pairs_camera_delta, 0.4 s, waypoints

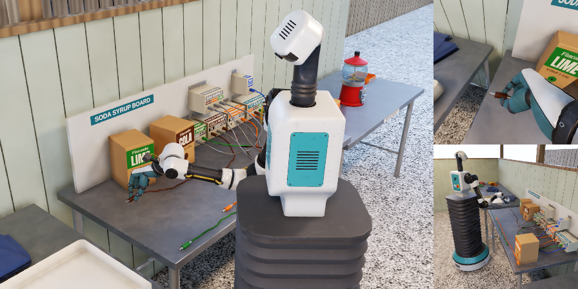R -301 187 1745, -33 94 8, -73 -31 61, 2, tips 13 35 124, 16 59 125, 7 45 63, -10 42 56, -22 41 51. Base. Camera 1053, 1 -90 -44

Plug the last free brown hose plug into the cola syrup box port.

position x=+73 y=-45 z=-5 rotation rx=-0.2 ry=+14.2 rz=+6.9 grip=-2 thumb thumb_x=+6 thumb_y=+27 thumb_z=-12 index index_x=+6 index_y=-28 index_z=-13 middle middle_x=+0 middle_y=+0 middle_z=+0 ring ring_x=+0 ring_y=+0 ring_z=+0 little little_x=+1 little_y=-1 little_z=+1 | base forward=+0 left=+0 turn_left=+0.0
